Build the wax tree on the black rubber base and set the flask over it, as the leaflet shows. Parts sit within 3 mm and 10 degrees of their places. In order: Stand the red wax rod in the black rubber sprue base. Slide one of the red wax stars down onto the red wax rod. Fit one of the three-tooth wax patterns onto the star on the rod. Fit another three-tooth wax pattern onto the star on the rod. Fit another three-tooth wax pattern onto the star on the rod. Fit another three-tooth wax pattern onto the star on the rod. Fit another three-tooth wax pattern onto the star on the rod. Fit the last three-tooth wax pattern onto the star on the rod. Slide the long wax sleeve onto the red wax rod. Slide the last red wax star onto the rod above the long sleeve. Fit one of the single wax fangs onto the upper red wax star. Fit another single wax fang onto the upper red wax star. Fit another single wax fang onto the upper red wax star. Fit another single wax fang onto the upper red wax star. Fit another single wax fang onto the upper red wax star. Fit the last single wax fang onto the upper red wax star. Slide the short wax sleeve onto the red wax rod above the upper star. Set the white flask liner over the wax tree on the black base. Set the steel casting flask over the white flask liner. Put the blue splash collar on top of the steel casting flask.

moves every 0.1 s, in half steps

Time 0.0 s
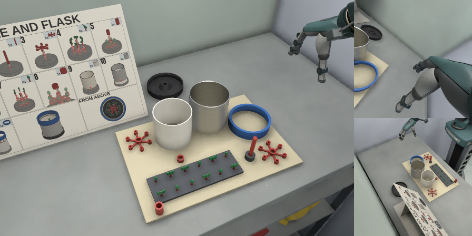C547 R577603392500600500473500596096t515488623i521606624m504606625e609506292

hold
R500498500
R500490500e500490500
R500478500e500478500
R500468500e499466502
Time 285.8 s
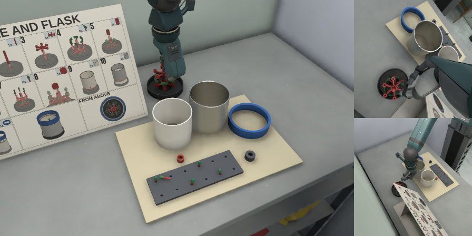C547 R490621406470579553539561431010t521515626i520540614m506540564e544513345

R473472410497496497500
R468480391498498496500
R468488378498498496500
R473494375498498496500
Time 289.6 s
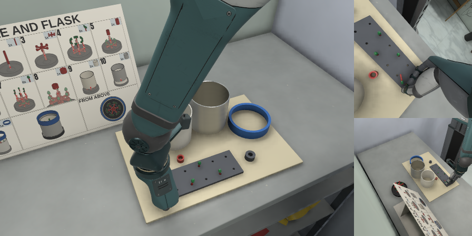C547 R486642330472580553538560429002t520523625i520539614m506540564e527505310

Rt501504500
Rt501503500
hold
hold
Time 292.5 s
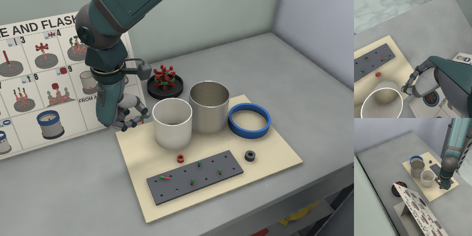C547 R475618360551580531431560460002t522524625i520541614m506540564e531509325

R500486570500588503500
R505488569500590503500
R510490570499590502500
R515494567499588502500
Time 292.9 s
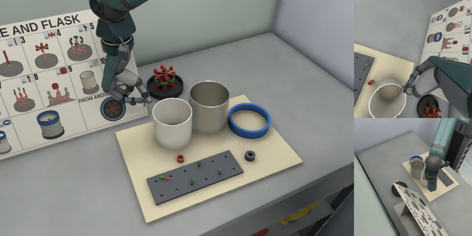C547 R476615373559581494420559510002t522524625i520541614m506540564e535515334

R519496565500588503500
R523496563500588503500
R529498562500590503500
R533500558499590502500
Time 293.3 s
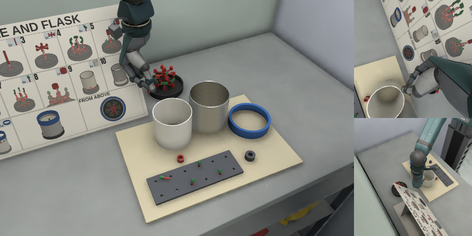C547 R480615385542581459442558557002t522524625i520541614m506540564e540518342

R534502556499590502500
R535502552500588503500
R535504549500588503500
R536504545500588503500
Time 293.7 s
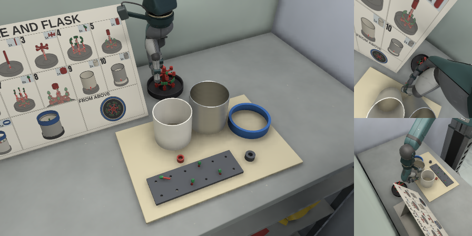C547 R486615396507581442487558580002t522524625i520541614m506540564e545515347

R536508545499590502500
R534508541499590502500
R532508539499590502500
R532508537499588502500
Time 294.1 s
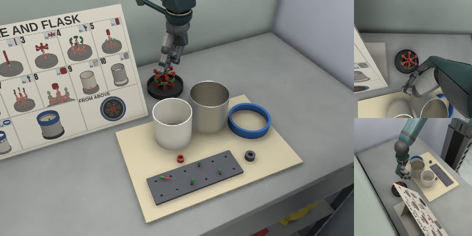C547 R492617405469580450538559571002t522524625i520541614m506540564e550513351

R531512535499588502500
R525514533500586503500
R522516531499582502500
R517520527499570502500
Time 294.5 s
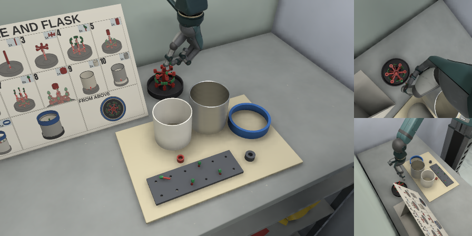C547 R496619413444579477571561536002t522524625i520541614m506540564e553512353

R514522521499558502500
R509526515499540502500
R505524509500526500500
R503516505500512500500
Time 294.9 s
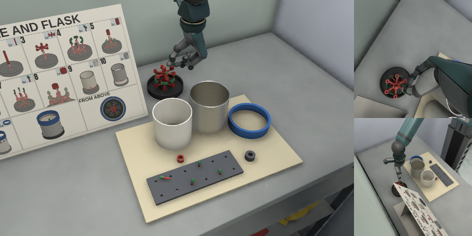C547 R498625417439579495578562511002t522524625i520541614m506540564e553516354

hold
hold
hold
R500504500
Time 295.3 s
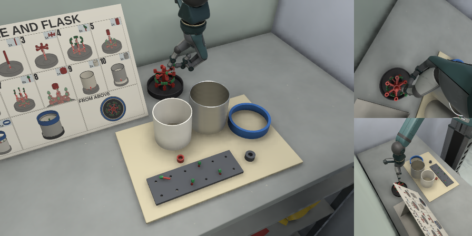C547 R498625417438579496578562510002t522524625i520541614m506540564e553517354

R502508501502498501500
R502512501
R500510500500498500500
R500510500
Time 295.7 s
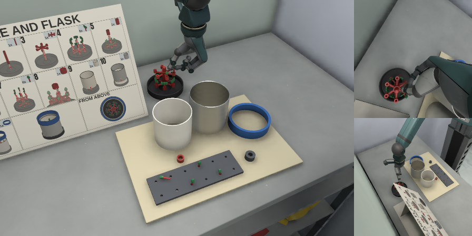C547 R498627418438579496578562511002t522524625i520541614m506540564e553518355

R501510498
hold
hold
hold
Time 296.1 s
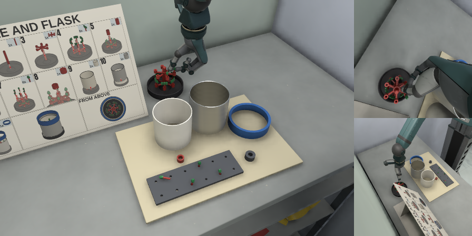C547 R499628417438579495578562511002t522524625i520541614m506540564e553519355

hold
hold
hold
hold
hold
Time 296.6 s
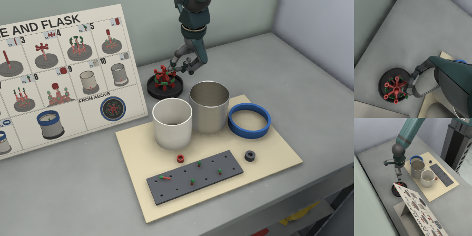C547 R499628417438579495578562511002t522524625i520541614m506540564e553519355

R500500500500502500500
R499500494500510500500
R498500490502520501500
R497500487500528503500
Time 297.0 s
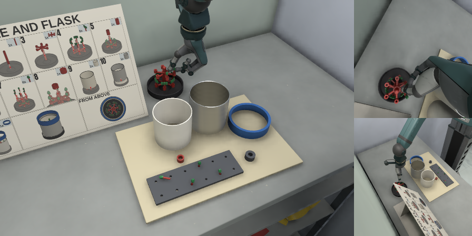C547 R498628417438578500578562506002t522524625i520541614m506540564e553518354

R496500486499532502500
R494500485497532500500
R493500486499532502500
R492500488499532502500
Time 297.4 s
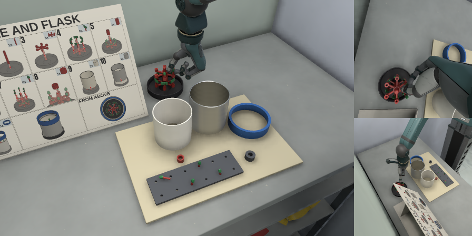C547 R497629414439578514577563487002t522524625i520541614m506540564e551516352

R492500488499532502500
R493500489497528500500
R494500492497522500500
hold
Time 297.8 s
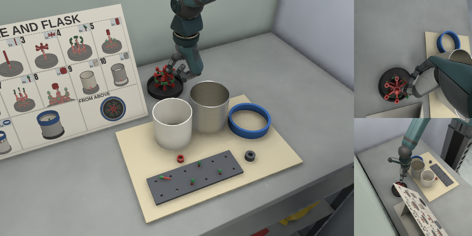C547 R496628413443578526572563471002t522524625i520541614m506540564e550516351

R498500499500504500500
hold
hold
Rt502496500
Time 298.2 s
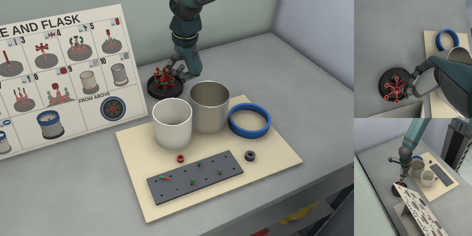C547 R495628412443578527572563470002t522524625i520541614m506540564e549516351

hold
Rt502495500
Rt501496500i500501500
Rt498496500i500501500
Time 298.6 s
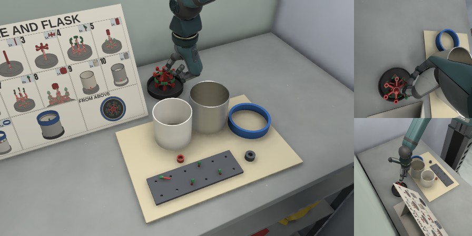C547 R495628412443578526572563470007t524519625i520540614m506540564e549516351

Rt497496500
hold
hold
hold
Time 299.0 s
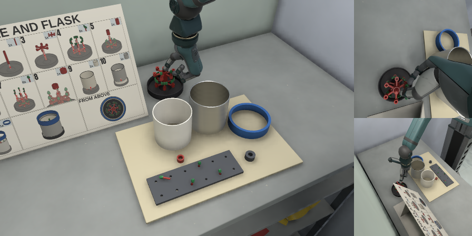C547 R495628412443578526572563470010t521516625i520541614m506540564e549516351

hold
R503498500
R504496498t499500500
R504490498
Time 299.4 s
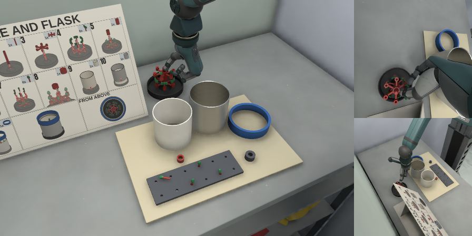C547 R496628412443578526572563470011t521515625i520541614m506540564e550515351

R504482498
R503470497500496500500
R502462494500488500500
R506464487501470498500
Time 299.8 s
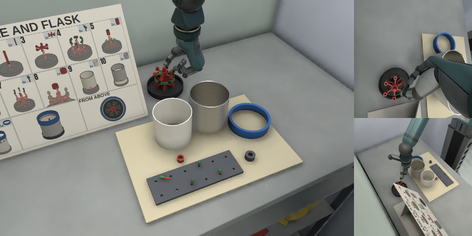C547 R496623412442578524573563473011t520515625i520541614m506540564e551510350

R506474479500448497500
R507482472500430497500
R505486468500416497500
R505490465501410498500
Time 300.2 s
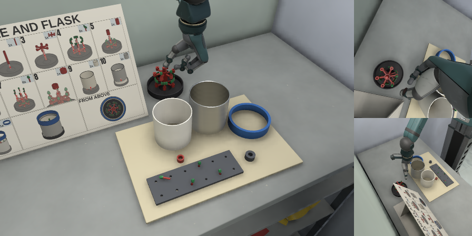C547 R498618405439579496578562509011t520515625i520541614m506540564e552503348

R502492463501408498500
R499494463500406497500
R495494462500406497500
R493494461500406497500
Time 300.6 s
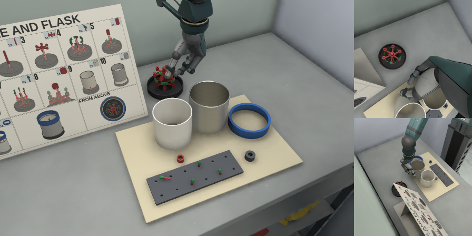C547 R498617396456580459556560557011t520515625i520541614m506540564e552501347

R492494460501406498500
R490492458501406498500
R487492456500406497500
R486492455500406497500
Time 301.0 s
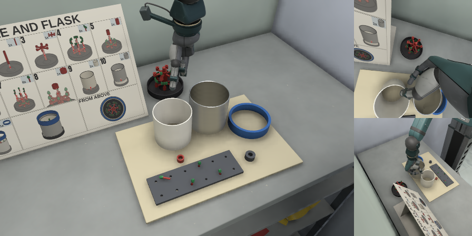C547 R497615386493581441508559580011t520515625i520541614m506540564e550500344

R485492452501408498500
R486492450501408498500
R487494446501406498500
R489498444500406497500
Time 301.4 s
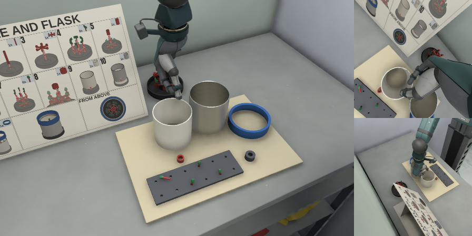C547 R496614376532581450456559568011t520515625i520541614m506540564e546498339

R490500443500406497500
R491502441500406497500
R494504441500406500500
R498508439500408500500
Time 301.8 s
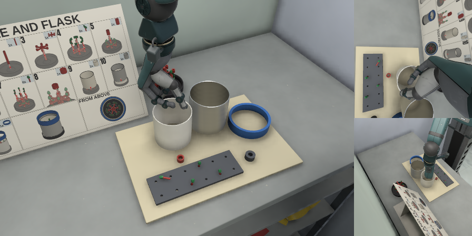C547 R495614365557580482424560525011t520515625i520541614m506540564e542496332

R501510439500408500500
R505514440498408499500
R508514439498406499500
R513518440500406500500
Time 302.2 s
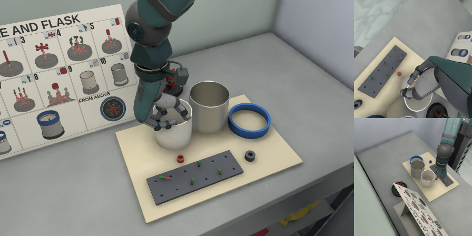C547 R495617354556580522425560471011t520515625i520541614m506540564e539493325

R517520441500408500500
R521522442500408500500
R524524445498406499500
R527528448498406499500
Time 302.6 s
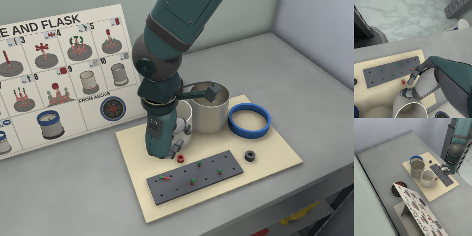C547 R498622343530580552460560431011t520515625i520541614m506540564e537490317

R529532452500408500500
R531534456500410500500
R531536458500414500500
R528538463500424500500
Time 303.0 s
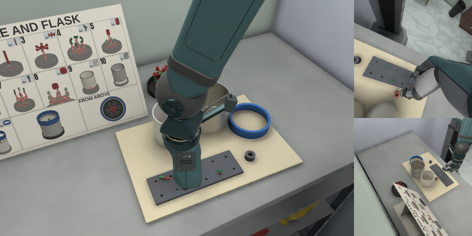C547 R503629333491580560511560421011t520515625i520541614m506540564e536489312

R523538472500438500500
R517536483500456500500
R510532490498474499500
R504518495500488500500
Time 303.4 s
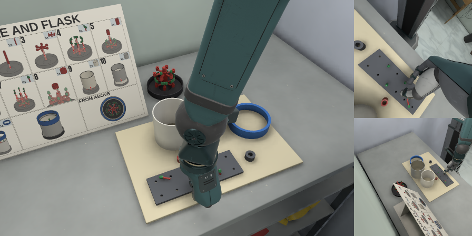C547 R506636329472580553537560429011t520515625i520541614m506540564e533493311

R501506498500496500500
hold
hold
R503512503
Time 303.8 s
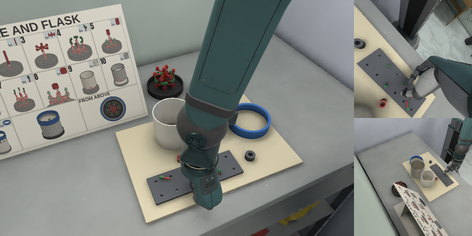C547 R506637328471580553538560430011t520515625i520541614m506540564e532494311

R503522503500498500500
R503526503
R502520501500498500500
R502512501
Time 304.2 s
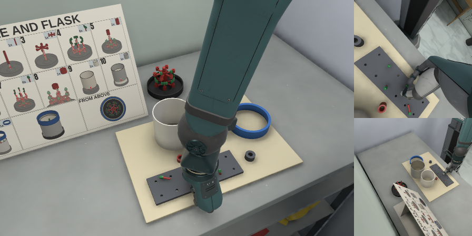C547 R506642329470580552539560430011t520515625i520541614m506540564e531498312

hold
R499500502
hold
hold
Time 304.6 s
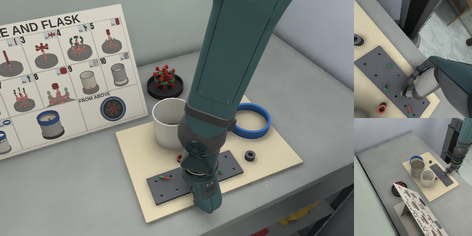C547 R506642329470580552539560431011t520515625i520541614m506540564e530498312

hold
Rt499504500
hold
Rt500504500
Rt500504500
Rt500504500
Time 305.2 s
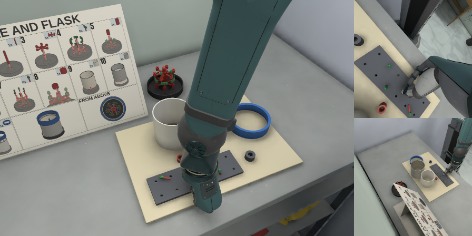C547 R506642329470580552539560431006t519520625i520541614m506540564e530498312

Rt500504500
Rt501504500
hold
Rt501503500
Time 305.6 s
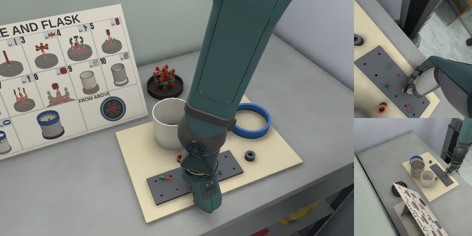C547 R506642329470580552539560431003t520523625i520541614m506540564e530498312

Rt501503500
Rt501503500
Rt501504500
hold
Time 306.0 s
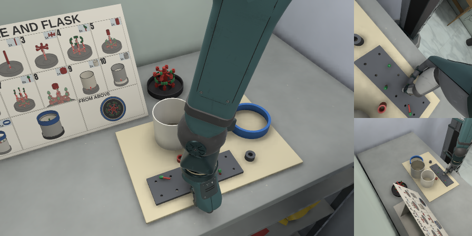C547 R506642329470580552539560431002t520524626i520542614m506540564e530498312

Rt501504499
Rt501503499i500499500
R501496498t501502499
R501492498
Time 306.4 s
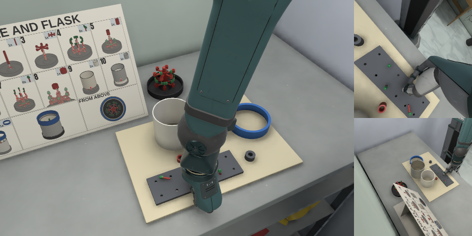C547 R506642329470580552539560431002t521524625i520542615m506540564e531498312

R500488500
R502486501
R502480501
R500476500
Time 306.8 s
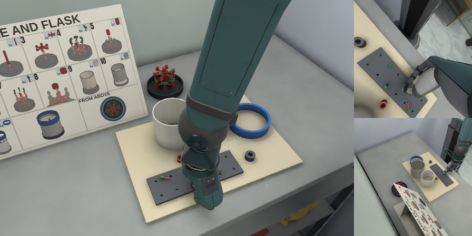C547 R506638329470580552539560431002t521524625i520542615m506540564e532495312

R500484500
hold
hold
hold
R499482507500510500500
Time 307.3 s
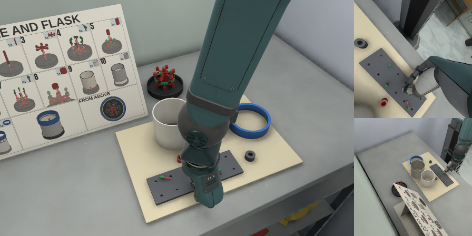C547 R507637329471580553539560430002t521524625i520542615m506540564e533494311

R497464516500522500500
R493454531500540500500
R490452544500556503500
R487452557500572503500
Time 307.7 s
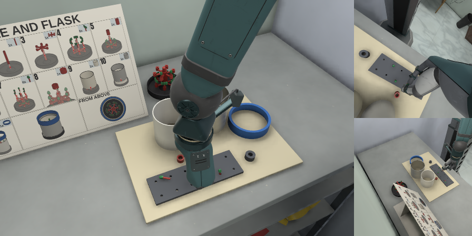C547 R506627337488579560513561422002t521524625i520542615m506540564e537488314

R487452567500582503500t500502500
R487456572499588504500
R488460575499592504500
R486464577499592504500
